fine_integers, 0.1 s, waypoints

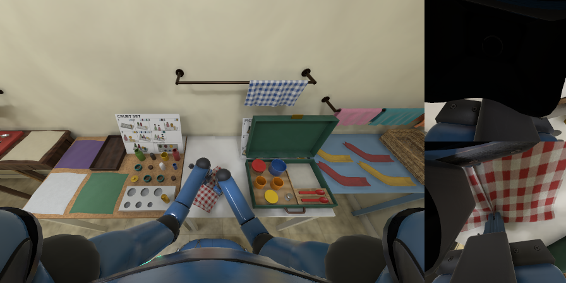R 448 -51 15, 0 1 -100, 77 -64 -1, 2. L 511 47 17, 0 0 -100, -77 64 0, 2. Base. Head 0 50. Camera 150 0 887, 62 0 -78, 0 -100 0
44797,-5090,1548,-28390,-13277,-38,248,51067,4706,1747,-13386,28395,-24,186,0,0,0,17,8736

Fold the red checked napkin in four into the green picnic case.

44779,-5128,1516,-28425,-13342,-98,32,51135,4756,1395,-13527,28402,24,986,-25,-5,-3,-6,8737
